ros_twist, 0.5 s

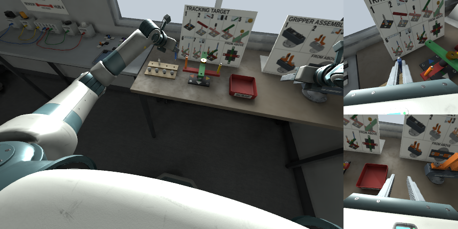R 686 -402 158, 71 -4 -71, -6 -100 0, 44. L 844 162 129, 69 -29 -66, -40 -92 -1, 10. Base. Camera 123 16 567, 53 13 -84, 23 -97 0

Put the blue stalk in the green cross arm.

right_twist: {linear: {x: 0.000, y: -0.001, z: -0.001}, angular: {x: 0.00, y: 0.00, z: 0.00}}
right_gripper: {position: 0.044}
left_twist: {linear: {x: 0.046, y: -0.205, z: 0.122}, angular: {x: 0.01, y: 0.00, z: -0.39}}
left_gripper: {position: 0.000}
cmd_vel: {linear: {x: 0.000, y: 0.000}, angular: {z: 0.000}}
